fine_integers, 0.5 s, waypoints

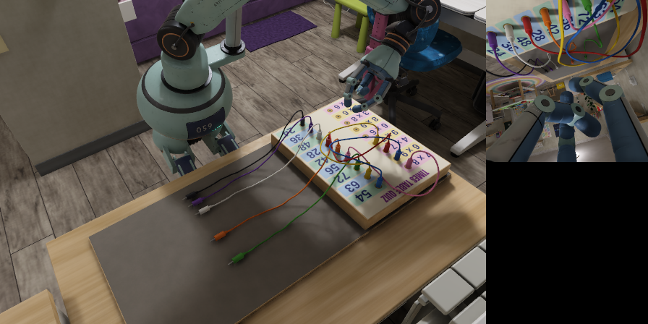R 458 204 199, 7 -75 -65, 66 -46 60, 19, tips 0 28 101, 10 5 147, -11 6 146. Base. Camera 948 -387 780, -61 34 -72, 54 84 -7
45779,20367,19867,21384,8426,-2887,1853,0,2816,10139,1033,536,14687,-1053,575,14643,0,0,0

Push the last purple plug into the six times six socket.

42854,10759,20076,18731,14460,-5972,1866,0,2809,10168,1019,535,14689,-1097,601,14577,-6,-7,0
